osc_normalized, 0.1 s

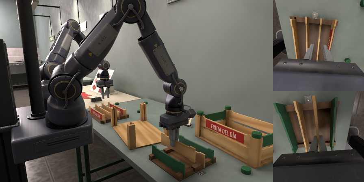R 403 -392 79, 0 0 -100, -100 -4 0, 5. L 434 357 124, 0 0 -100, 100 3 0, 28. Base. Camera -83 -917 433, 51 84 -20, 85 -53 -3

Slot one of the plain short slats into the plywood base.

[-0.004, 0.069, 0.132, -0.001, -0.002, 0.141, 1.00, 0.004, 0.012, -0.063, 0.000, 0.000, 0.000, 0.49, 0.000, 0.000, 0.000]
